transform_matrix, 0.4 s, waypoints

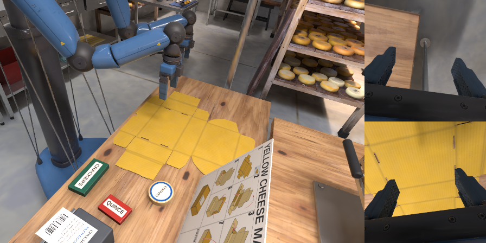R 497 35 160, 0 0 -100, 0 100 0, 94. L 398 490 92, 0 0 -100, 0 100 0, 94. Base. Camera 770 -690 643, -20 75 -63, 93 36 13
right matrix: -1.000 0.000 -0.001 0.497 0.000 1.000 -0.003 0.035 0.001 -0.003 -1.000 0.160; gripper: 0.094
left matrix: -1.000 0.000 -0.001 0.398 0.000 1.000 -0.003 0.490 0.001 -0.003 -1.000 0.092; gripper: 0.094
base: 0.000 0.000 0.000

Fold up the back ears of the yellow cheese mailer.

right matrix: -1.000 0.000 0.000 0.509 0.000 1.000 0.000 0.012 0.000 0.000 -1.000 0.148; gripper: 0.054
left matrix: -1.000 0.000 0.000 0.420 0.000 1.000 0.000 0.464 0.000 0.000 -1.000 0.086; gripper: 0.054
base: 0.000 -0.001 0.000
